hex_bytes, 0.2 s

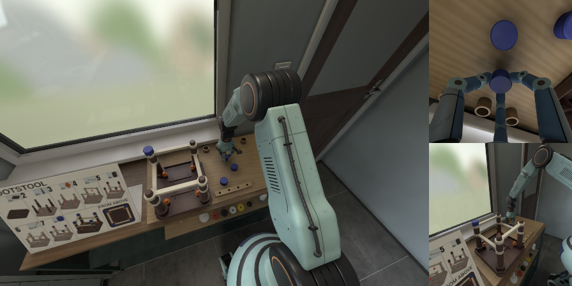R 62 689 506, 1 100 0, -96 1 -27, 35, tips 0 -25 146, 22 13 146, -22 13 146. Base. Camera 743, 0 75 66, 100 0 0

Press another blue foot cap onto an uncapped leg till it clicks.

88C88C6548007FC7BEDE58008617B779C7BD7958667BF78D800800800
